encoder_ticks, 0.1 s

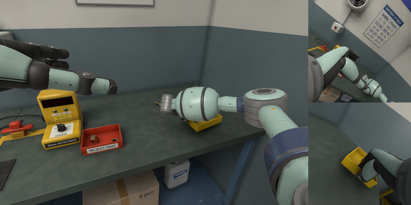R joints 80 63 -97 84 -143 99 -65, 536 -599 50, -4 -32 -95, 0 -95 32, 0, tips 15 37 123, 22 51 125, 4 49 124, -12 47 121. L joints 103 20 -58 145 -133 90 -22, 323 -98 457, 15 -95 -27, -99 -14 -6, 96, tips 15 12 123, 21 -106 124, 4 -106 125, -13 -107 122. Torso joints 405. Camera 121 -56 516, 69 -54 -48, -61 -79 1
2961,2762,941,3001,420,3173,1310,0,15,37,123,22,51,125,4,49,124,-12,47,121,3221,2278,1385,3703,536,3072,1800,96,15,12,123,21,-106,124,4,-106,125,-13,-107,122,405

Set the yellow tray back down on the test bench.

2951,2749,943,2972,438,3158,1293,0,14,68,108,19,31,115,5,41,119,-11,42,118,3220,2278,1385,3702,536,3071,1799,96,15,12,123,21,-106,124,4,-106,125,-13,-107,122,405
